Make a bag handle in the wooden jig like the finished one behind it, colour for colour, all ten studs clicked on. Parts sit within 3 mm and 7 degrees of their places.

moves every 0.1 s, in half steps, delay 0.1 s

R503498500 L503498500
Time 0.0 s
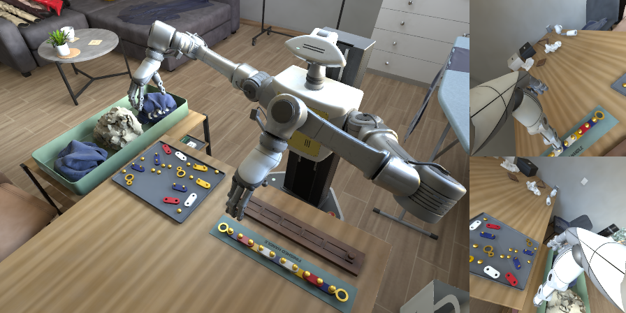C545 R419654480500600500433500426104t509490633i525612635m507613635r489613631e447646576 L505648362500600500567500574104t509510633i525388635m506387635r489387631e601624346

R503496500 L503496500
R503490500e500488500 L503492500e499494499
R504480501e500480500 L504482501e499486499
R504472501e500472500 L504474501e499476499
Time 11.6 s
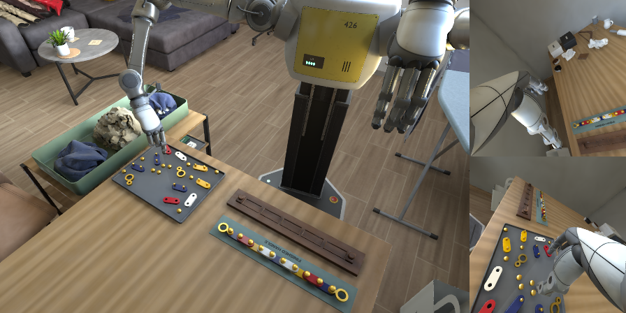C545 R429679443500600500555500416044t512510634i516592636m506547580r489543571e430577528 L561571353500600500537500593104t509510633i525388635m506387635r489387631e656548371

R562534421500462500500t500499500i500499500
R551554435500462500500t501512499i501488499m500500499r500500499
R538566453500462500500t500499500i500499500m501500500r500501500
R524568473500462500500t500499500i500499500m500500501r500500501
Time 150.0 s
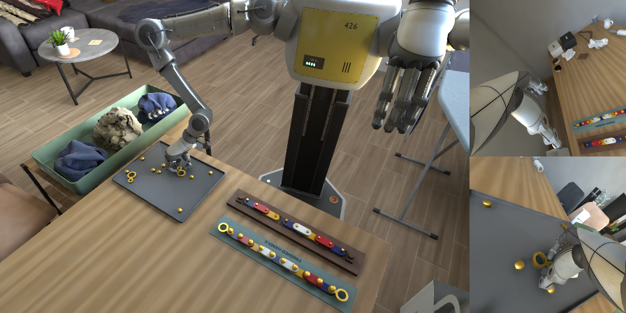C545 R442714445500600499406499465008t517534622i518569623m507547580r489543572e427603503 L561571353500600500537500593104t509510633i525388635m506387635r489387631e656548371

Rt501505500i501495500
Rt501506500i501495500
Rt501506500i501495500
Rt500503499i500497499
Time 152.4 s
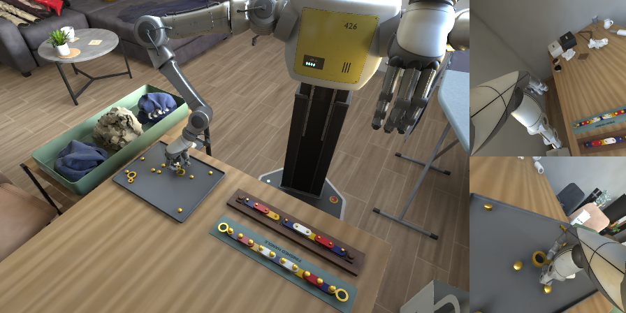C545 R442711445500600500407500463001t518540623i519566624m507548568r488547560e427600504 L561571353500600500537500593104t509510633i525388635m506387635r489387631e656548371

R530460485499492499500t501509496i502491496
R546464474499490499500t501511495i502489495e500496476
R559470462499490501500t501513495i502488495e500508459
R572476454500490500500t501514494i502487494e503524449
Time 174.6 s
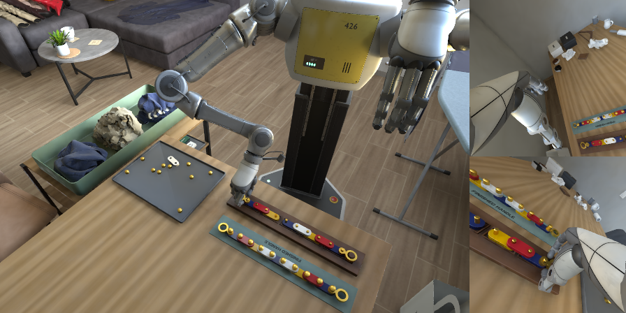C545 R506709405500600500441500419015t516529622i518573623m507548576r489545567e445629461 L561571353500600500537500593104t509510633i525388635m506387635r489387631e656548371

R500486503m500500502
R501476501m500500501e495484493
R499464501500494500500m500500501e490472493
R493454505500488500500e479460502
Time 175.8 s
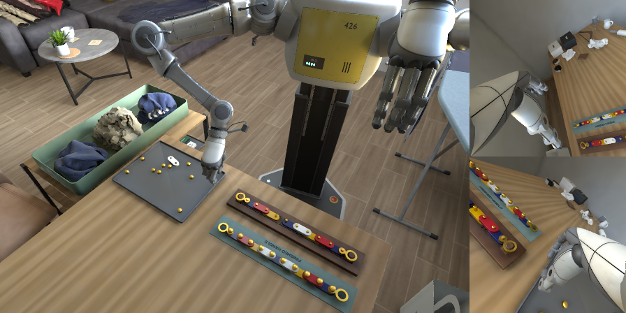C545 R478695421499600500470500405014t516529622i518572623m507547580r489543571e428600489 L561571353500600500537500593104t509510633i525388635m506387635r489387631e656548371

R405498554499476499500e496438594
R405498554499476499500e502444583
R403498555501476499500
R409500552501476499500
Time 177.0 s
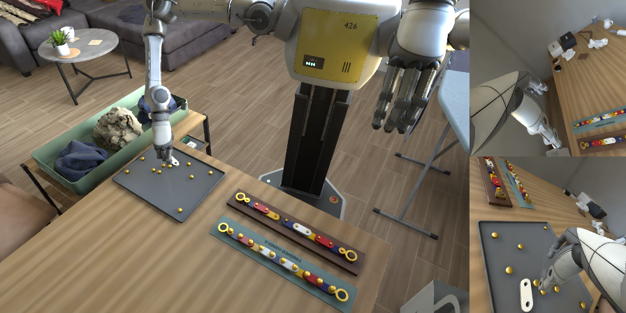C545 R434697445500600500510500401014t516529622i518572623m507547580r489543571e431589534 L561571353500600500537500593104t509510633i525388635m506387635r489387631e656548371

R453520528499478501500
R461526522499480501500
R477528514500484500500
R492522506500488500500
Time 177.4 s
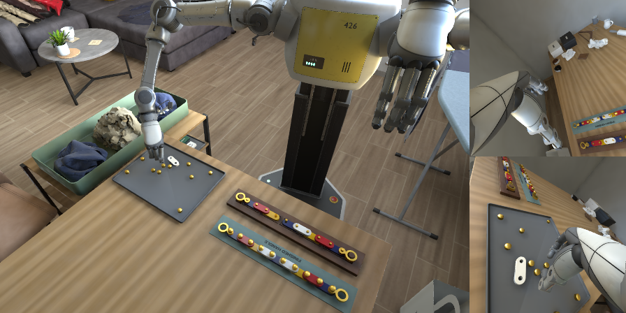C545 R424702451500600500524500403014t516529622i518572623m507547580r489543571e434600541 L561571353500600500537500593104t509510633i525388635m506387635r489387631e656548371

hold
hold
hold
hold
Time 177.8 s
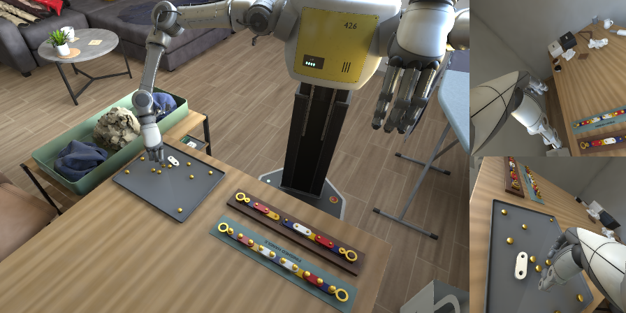C545 R423704451500600500528500404014t516529622i518572623m507547580r489543571e435604540 L561571353500600500537500593104t509510633i525388635m506387635r489387631e656548371

R504516501
R504534501
R504538501
R501532501
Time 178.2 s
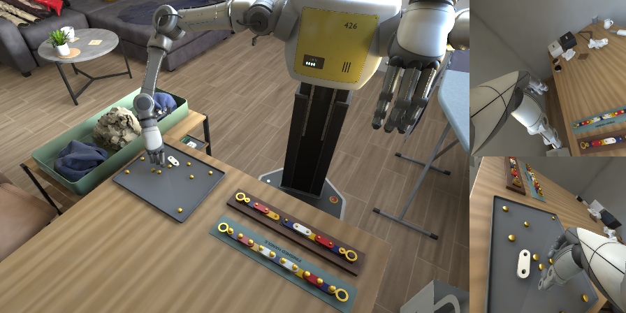C545 R424709451501600500528500404014t516529622i518572623m507547580r489543571e435607540 L561571353500600500537500593104t509510633i525388635m506387635r489387631e656548371

R503522500
R501514501
R504510501
R504506501
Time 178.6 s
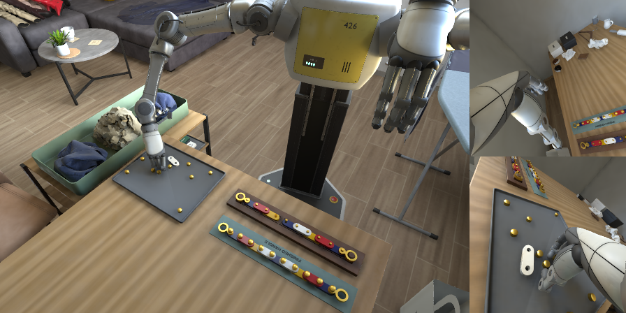C545 R424714451500600500528500404014t516529622i518572623m507547580r489543571e436612539 L561571353500600500537500593104t509510633i525388635m506387635r489387631e656548371

R501502501
Ri500500501
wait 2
Rt501503500i500498501
Rt501505500i500496500
hold
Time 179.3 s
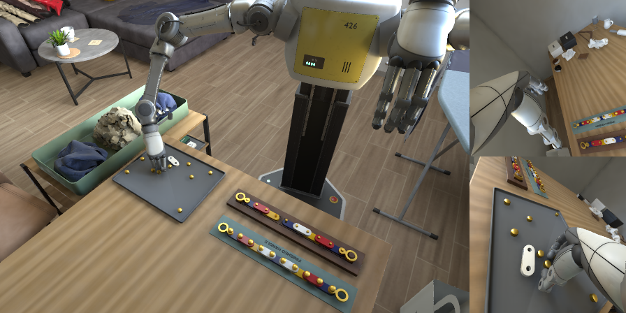C545 R424714451501600500528499404013t516530622i518572623m507547580r489543571e436613539 L561571353500600500537500593104t509510633i525388635m506387635r489387631e656548371

Rt501505500i500495500
Rt501505500
Ri501496500
Rt501504500i501495500
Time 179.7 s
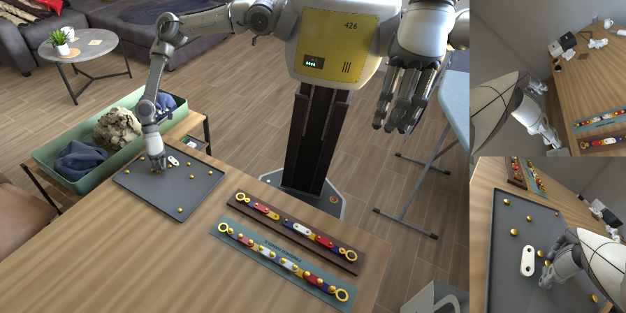C545 R424714451501600499528499404006t517536622i518569623m507547580r489543571e436613539 L561571353500600500537500593104t509510633i525388635m506387635r489387631e656548371

Rt501505500
Rt500501500i500499500
Rt500503498i500496498m500500499r500500499
Rt500505498i501493497m500500496r500500497
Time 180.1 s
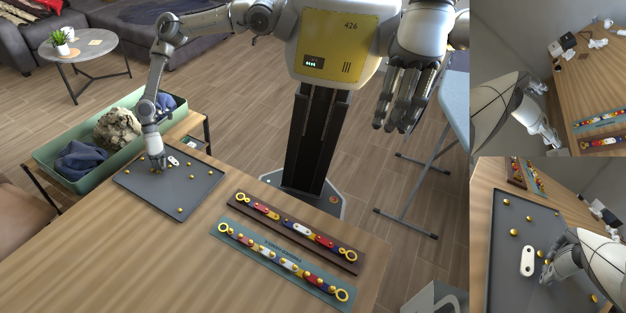C545 R424714451500600499528499404003t518539623i518568624m507547580r489543571e436613539 L561571353500600500537500593104t509510633i525388635m506387635r489387631e656548371

Rt500506498
Rt500505498m500500496r500500497
Rt500505498m500500497r500500497
Rt500505498m500500497r500500497
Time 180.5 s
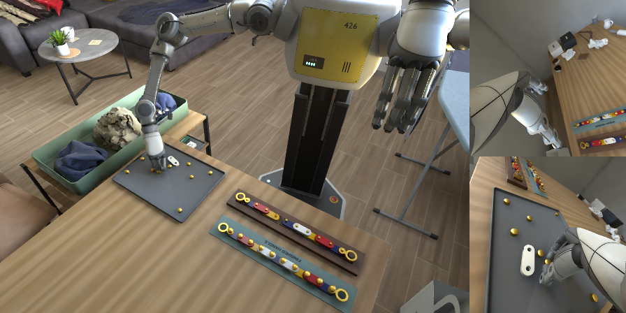C545 R424714451500600500528499404001t518540622i519567623m507547576r489543568e436613539 L561571353500600500537500593104t509510633i525388635m506387635r489387631e656548371

Rt500505498m500500497r500500497
hold
Rt500505499m500500497r500501497
hold
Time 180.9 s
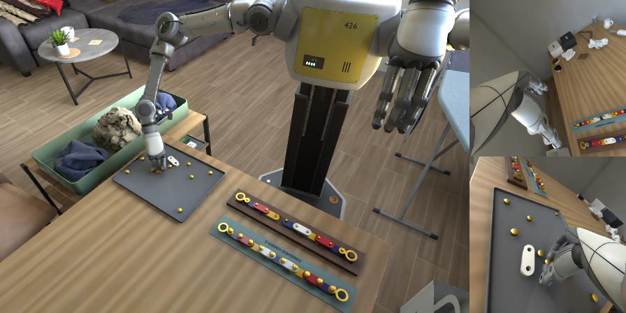C545 R424714451500600500528499404001t518540621i518567623m507547572r489543565e436613539 L561571353500600500537500593104t509510633i525388635m506387635r489387631e656548371

Rt500505499m500500497r500501497
hold
Rt500505498m500501498r500501498
Re489482485
Re482468475
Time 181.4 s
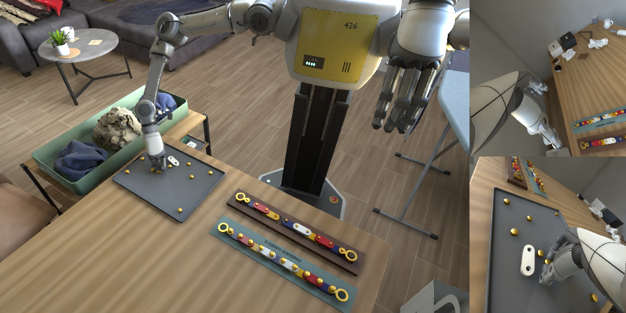C545 R424714451500600500528499404001t518540622i519567623m507547569r489545561e436613539 L561571353500600500537500593104t509510633i525388635m506387635r489387631e656548371

Rt500505498m500501499r500502500e482466472
Re485470475
Re488472478
Re488474475
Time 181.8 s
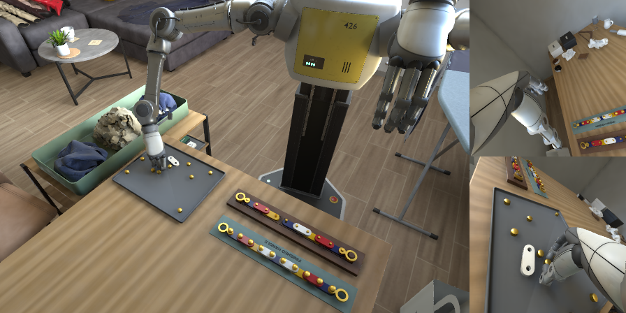C545 R424714451501600500528500404002t518540621i519567623m507549568r489547560e433606534 L561571353500600500537500593104t509510633i525388635m506387635r489387631e656548371

R503498503e491476481
R503492503e492482485
R501486501
R503476500
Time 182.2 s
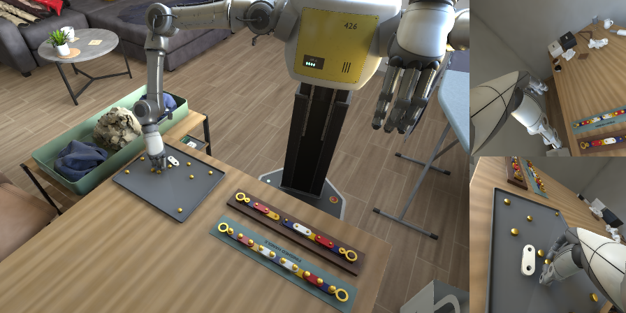C545 R424714451501600500528500404002t518540621i519567623m507549568r489547561e431601531 L561571353500600500537500593104t509510633i525388635m506387635r489387631e656548371

R506470500
R511462497500502500500
R519458491
R533456482500502500500
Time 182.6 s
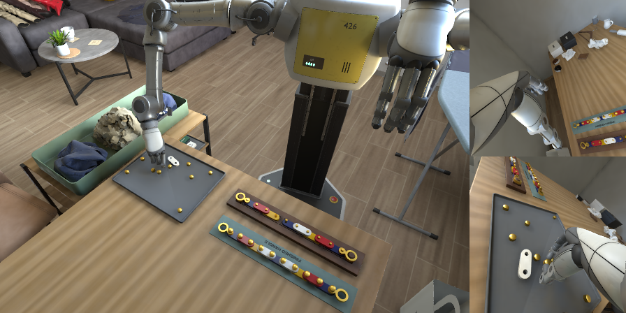C545 R425707450500600500527500404002t518540621i519567623m507549568r489547561e431593531 L561571353500600500537500593104t509510633i525388635m506387635r489387631e656548371

R550460472500504500500
R566468460
R579476453500502500500
R588484448500502500500
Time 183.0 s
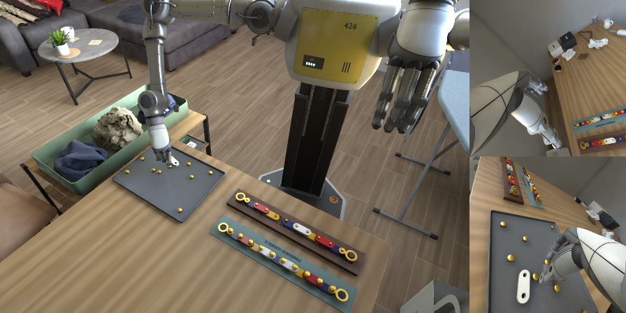C545 R434701445500600500525500403002t518540621i519567623m507549568r489547561e430590530 L561571353500600500537500593104t509510633i525388635m506387635r489387631e656548371

R595490443499502499500
R599494442499502499500
R598496443500502500500
R598498443500502500500
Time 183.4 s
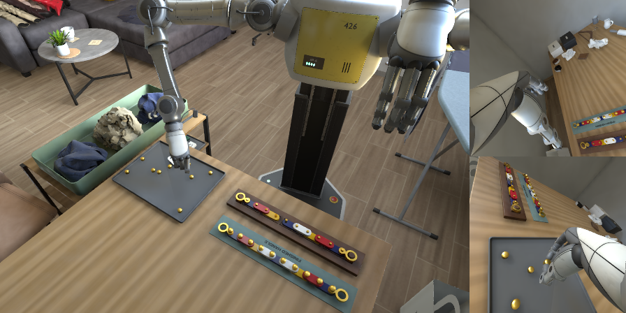C545 R453699433501600500524500403002t518540621i519567623m507549568r489547561e428592520 L561571353500600500537500593104t509510633i525388635m506387635r489387631e656548371

R598498443500502500500
R598498440499504501500
R597496442
R597496442500502500500e510552415
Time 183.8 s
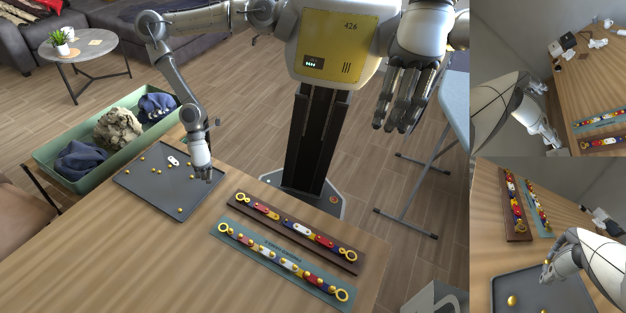C545 R474699420500600500522500402002t518540621i519567623m507549568r489547561e427601507 L561571353500600500537500593104t509510633i525388635m506387635r489387631e656548371

R598498443500502500500e517554410
R599498442e524558408
R598498443499502499500e531558409
R597498442499504499500e538554405
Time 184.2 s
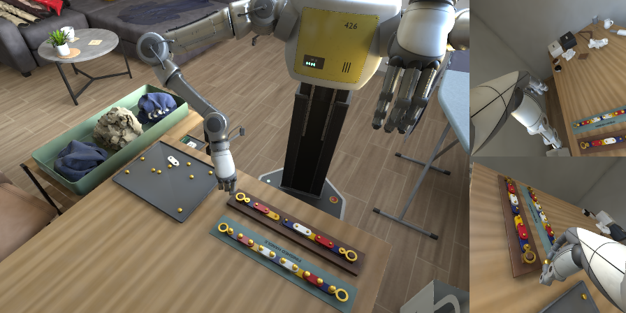C545 R494699407500600500520500402002t518540621i519567623m507549568r489547561e430613488 L561571353500600500537500593104t509510633i525388635m506387635r489387631e656548371

R597496442499504501500e547558407
R598496443e556560413
R598498443500502500500t500506499e561552412
R595498443t500506499e565542411
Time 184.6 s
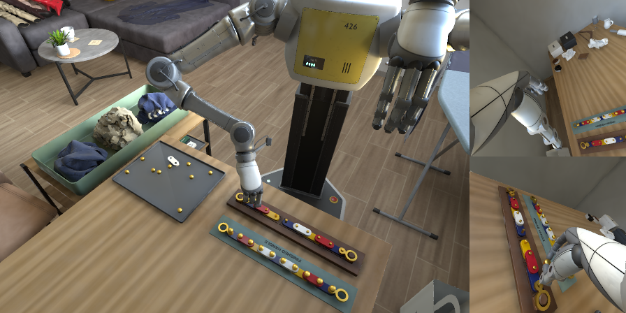C545 R515699395500600500518500402002t518540621i519567623m507549568r489547561e440625469 L561571353500600500537500593104t509510633i525388635m506387635r489387631e656548371

R595498443497504500500t500506499e571536413
R597498442t500506498
R597496442499502501500
R595498443500502500500e583522424
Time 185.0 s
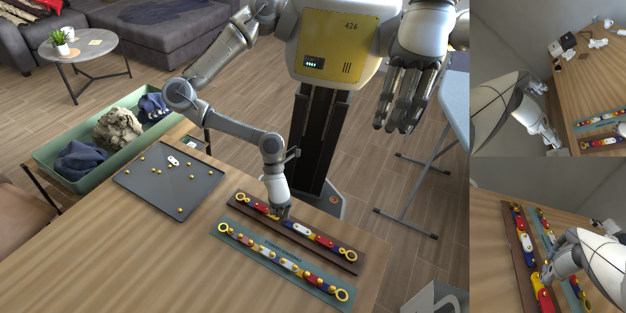C545 R535699382500600500516500401002t518540622i519567623m507549568r489547561e455633451 L561571352500600500537500593104t509510633i525388635m506387635r489387631e656548371

R595496443499504499500e587516428
R594498445e589514435
R591498445497502500500e591510442
R584500450497502500500e588508451
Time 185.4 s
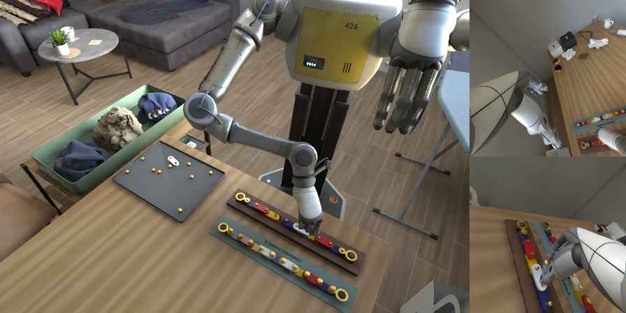C545 R556699369500600500514500401002t518540622i519567623m507549568r489547561e473637435 L561571352500600500537500593104t509510633i525388635m506387635r489387631e656548371

R576500456e580504460
R562502465499504499500e569494463
R548504471e555490469
R535508480t500506498
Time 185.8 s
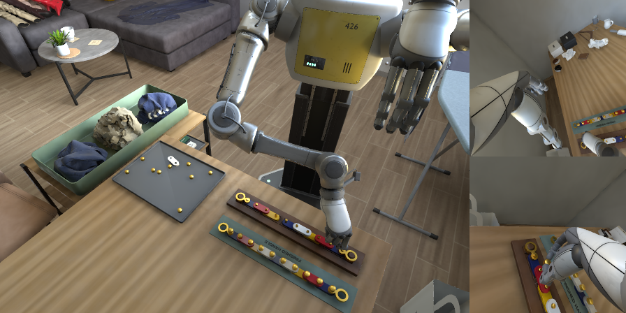C545 R572699359500600500512500401002t518540622i519567623m507549568r489547561e491637426 L561571352500600500537500593104t509510633i525388635m506387635r489387631e656548371

R522508488t500506498
R510504495500502500500t500506498
Rt500506498
Rt500506498
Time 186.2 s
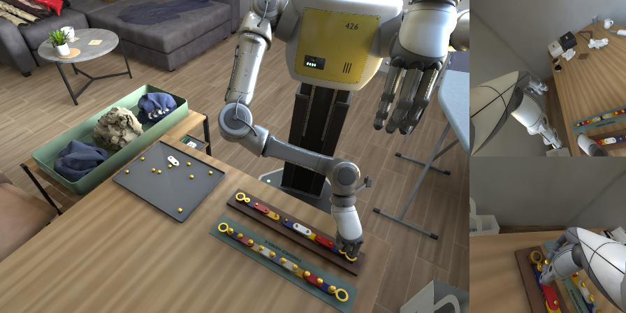C545 R578701356500600500511500401002t518540622i519567623m507549568r489547561e497637423 L561571352500600500537500593104t509510633i525388635m506387635r489387631e656548371

Rt500506498
Rt500506498
Rt500506498
R496498504t500506498
Rt500506498
Rt500506498
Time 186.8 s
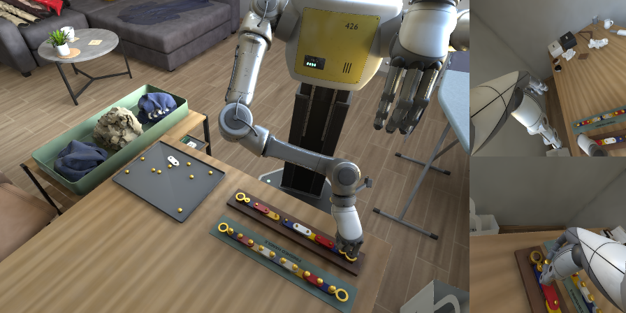C545 R578701356500600500510500401002t518540622i519567623m507549568r489547561e497637423 L561571352500600500537500593104t509510633i525388635m506387635r489387631e656548371

Rt500506498
Rt500506498
Rt500506498
R499504501t500506498
R499510501t500506498
R501516501t500506498
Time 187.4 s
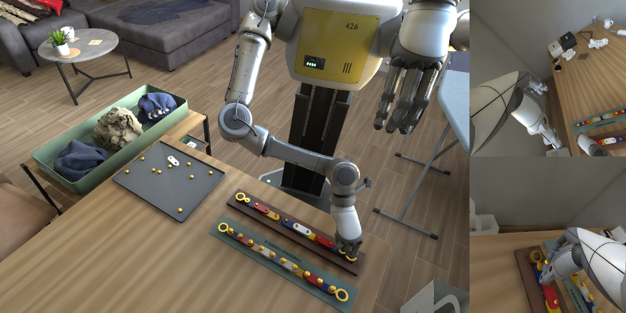C545 R577702356500600500510500401002t518540622i519567623m507549568r489547561e497638424 L561571352500600500537500593104t509510633i525388635m506387635r489387631e656548371

R501516501t500506498
R499514501t500506498
R497508503t500506498
R500506503t500506498
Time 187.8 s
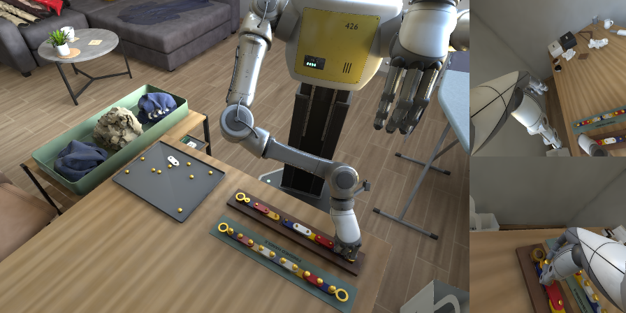C545 R577705356500600500510500401002t518540622i519567623m507549568r489547561e498639424 L561571352500600500537500593104t509510633i525388635m506387635r489387631e656548371

R500508503t500506498
Rt500506498
Rt500505498
Rt500506498
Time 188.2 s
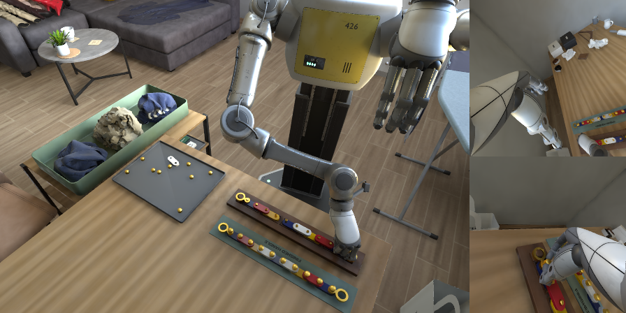C545 R577707356500600500510500401002t518540622i519567623m507549568r489547561e498640425 L561571353500600500537500593104t509510633i525388635m506387635r489387631e656548371

Rt500505498
Rt500506498
Rt500506498
Rt500506498
